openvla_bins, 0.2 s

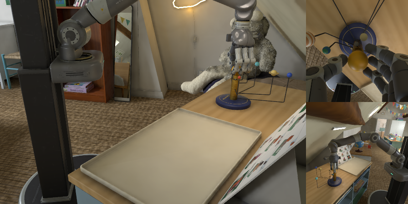R 377 -152 1196, 0 92 39, 21 38 -90, 45, tips 0 -33 176, 30 25 177, 0 35 179, -30 26 177. Base. Camera 1207, 0 -92 -38

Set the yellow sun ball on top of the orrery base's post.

127 120 123 128 128 128 89 128 125 128 128 132 128 128 131 128 128 132 128 128 128 128
